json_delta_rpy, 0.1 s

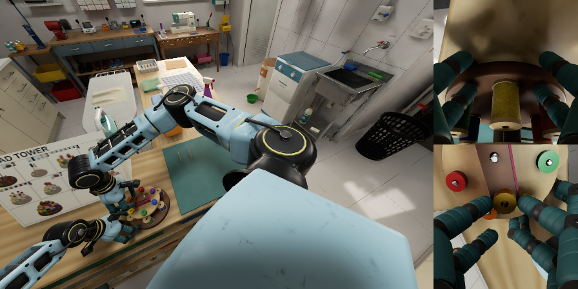R 473 -54 132, 0 0 -100, -68 74 0, 21, tips 18 -19 131, 19 19 131, -19 16 130, -19 -16 130. L 457 6 26, -4 -35 -94, 99 -11 0, 60, tips 19 38 131, 19 -38 131, -19 -38 131, -19 37 131. Base. Head -60 50. Camera 91 -66 684, 32 -55 -77, -86 -51 0

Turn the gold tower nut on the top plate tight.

{"right": {"position": {"x": -3.3, "y": 0.7, "z": 0.2}, "rotation": {"roll": 0.0, "pitch": 0.0, "yaw": 10.9}, "grip": 0.20}, "left": {"grip": 0.54}}
